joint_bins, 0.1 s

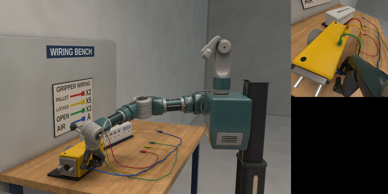R joints 87 -4 -100 54 -107 102 -6, 635 55 45, 35 10 -93, -31 -93 -21, 12, tips 17 28 106, 17 67 107, 7 43 74, -10 41 66, -21 39 59. Torso joints 635. Base. Camera 321 1263 575, 5 -99 -16, -100 -5 1

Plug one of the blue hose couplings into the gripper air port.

131 132 130 138 130 132 133 39 128 128 128 128 128 128 128 128 128 128 128 128 128 128 128 128 128 128 128
